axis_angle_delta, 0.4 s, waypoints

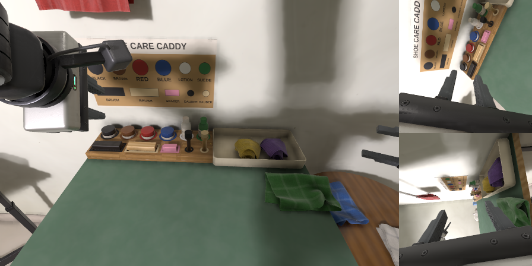R 411 -510 955, 65 76 -7, 8 -16 -98, 76. L 447 108 1107, 76 -7 -64, -64 6 -77, 34. Base. Head -10 37. Camera 126 -15 1264, 79 -14 -60, -17 -98 0

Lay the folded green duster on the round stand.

right position: -3.6 2.0 -2.9; rotation: 0.12 0.62 0.78 16.3
left position: 0.0 0.0 -0.2; rotation: -0.31 -0.21 0.92 0.1
base: 0.0 0.0 0.0
